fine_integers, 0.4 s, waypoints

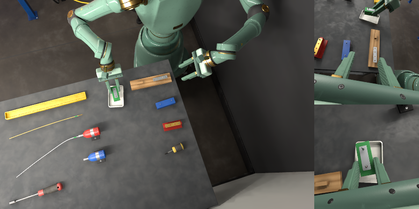R 354 -465 910, 58 -12 -81, -20 -98 0, 30. L 462 -165 1036, -21 -69 -69, -95 30 -1, 51. Camera 784 -509 2029, -23 17 -96, 46 89 4
35419,-46477,90971,29097,-2991,9530,2965,46216,-16523,103649,14322,-19532,6187,5085

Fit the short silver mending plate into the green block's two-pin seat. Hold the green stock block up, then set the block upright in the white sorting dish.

35370,-46302,89706,28999,-3101,9673,45,46217,-16516,103648,14305,-19520,6182,5085
